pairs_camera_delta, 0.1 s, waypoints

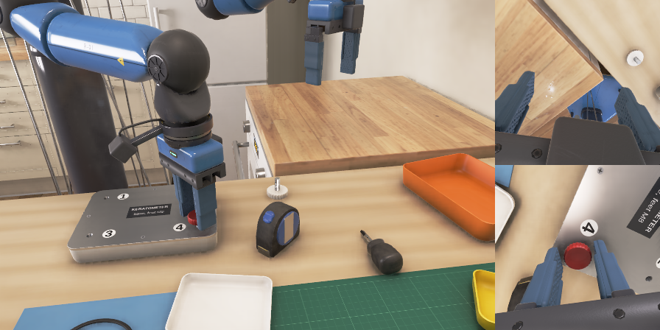R -76 72 544, 3 88 47, -66 -33 67, 37. L 155 -172 665, 4 88 47, -74 34 -58, 94. Base. Camera 371, -4 -88 -47

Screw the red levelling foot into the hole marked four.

R: position x=+0 y=+0 z=+0 rotation rx=-1.1 ry=-23.6 rz=-13.0 | L: position x=+0 y=+0 z=+0 | base forward=+0 left=+0 turn_left=+0.0
